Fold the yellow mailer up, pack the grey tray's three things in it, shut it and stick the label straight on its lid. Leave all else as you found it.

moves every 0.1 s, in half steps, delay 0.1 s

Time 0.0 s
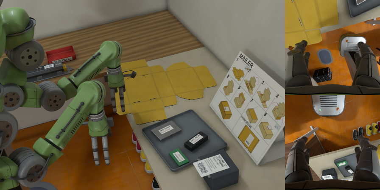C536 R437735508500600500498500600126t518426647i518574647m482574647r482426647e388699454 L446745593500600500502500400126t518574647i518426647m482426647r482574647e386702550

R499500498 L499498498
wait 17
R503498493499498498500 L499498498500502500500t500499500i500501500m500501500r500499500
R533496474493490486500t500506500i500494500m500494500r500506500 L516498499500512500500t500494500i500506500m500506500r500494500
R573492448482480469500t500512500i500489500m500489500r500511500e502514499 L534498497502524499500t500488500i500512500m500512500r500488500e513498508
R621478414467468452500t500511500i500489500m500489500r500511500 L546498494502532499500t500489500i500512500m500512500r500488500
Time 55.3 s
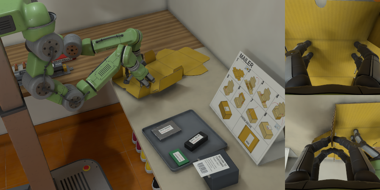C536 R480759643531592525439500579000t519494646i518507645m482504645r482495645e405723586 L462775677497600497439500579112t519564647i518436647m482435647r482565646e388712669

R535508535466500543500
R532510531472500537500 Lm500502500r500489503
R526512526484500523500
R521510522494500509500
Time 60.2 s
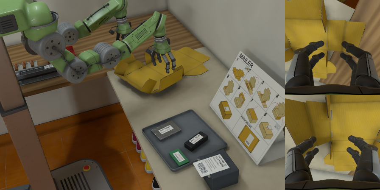C536 R499748662505600504438500579084t518450647i518549647m482550647r482450647e436697612 L452745711506599492438510578045t519531647i518470647m482469647r482531647e381701681

hold
R496500498
hold
hold
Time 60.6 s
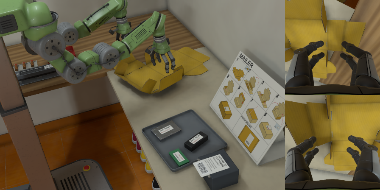C536 R499748662505600504438500579084t518450647i518549647m482550647r482450647e436698611 L452745711506599492438510578046t519531647i518469647m482469647r482531647e381701681

R481500536t500499500i500501500m500501500r500499500 L478516524498500497500
R463506574t500493500i500507500m500507500r500493500 L457534552494500494500
R457518588t500490500i500510500m500510500r500490500 L447542565493500493500
R465530578i500509500r500491500 L448542567494500494500
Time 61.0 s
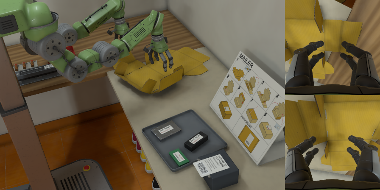C536 R494749672505600504438500579090t518446647i518553647m482553647r482447647e435696618 L446750718509599489439514578046t519531647i518469647m482469647r482531647e377705684

R480544549 L451542563494500494500
R494556523e500502512 L457544554494500494500e485532524
R500564507 L480550520494500494500
R502560503 L505552490493500493500
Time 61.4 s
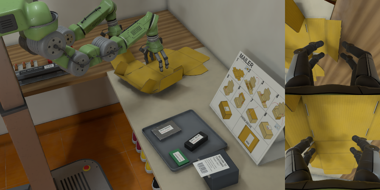C536 R491760682505600504438500579103t518440647i518559647m482559647r482440647e435696623 L437760731513598484439521577046t519531647i518469647m482469647r482531647e373711688

R501552502 L511534481
R500542500 L503512491
R500530500501500497500
R497524499
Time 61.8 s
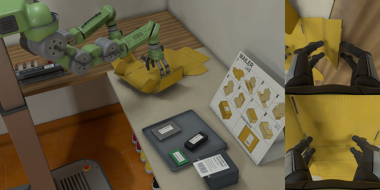C536 R491770683505600504438500579104t518440647i518560647m482559647r482440647e435698624 L439766729516597481440525576046t519531647i518469647m482469647r482531647e373713687

R498522497
R499522496
R501522497
R498526497 L501502494499500498500
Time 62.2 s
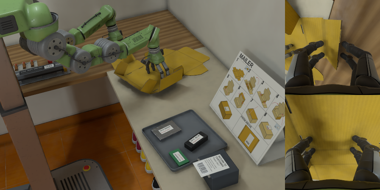C536 R491775683506600504438500579104t518440647i518560646m482559647r482440647e436699624 L438766729516597481440525576046t519531647i518469647m482469647r482531647e373713687

R497528495500500500500 L516512480492500495500
L530520466487500492500
L536514460487500492500
L534500461491500494500
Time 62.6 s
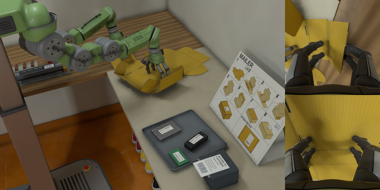C536 R491775683505600505438500578105t519439646i518560646m482559647r482440647e437698625 L441768724519595477441530575046t519531647i518469647m482469647r482531647e373714687

Rt499501500 L530480466
L525464469
Ri500500502 L524458470
Rt499502501 L524458470r500498500
